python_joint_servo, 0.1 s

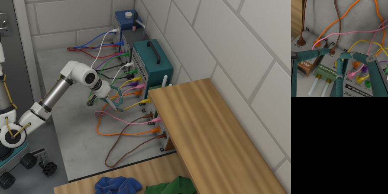R joints -26 33 37 131 30 -87 -62, 360 -616 198, 47 -31 -83, 54 84 0, 22, tips 0 -35 199, 7 4 199, -8 4 199. Torso joints 482. Base. Camera -438 -1157 1372, 59 30 -75, 58 -81 13
arm.servo_j([-0.446, 0.577, 0.646, 2.292, 0.523, -1.526, -1.087])
arm.gripper.move(0.022)
arm.move_thumb(0.000, -0.035, 0.199)
arm.move_index(0.007, 0.004, 0.199)
arm.move_middle(-0.008, 0.004, 0.199)
torso.move(0.482)
base.move(0.000, 0.000, 0.000)

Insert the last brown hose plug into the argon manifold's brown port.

finish()
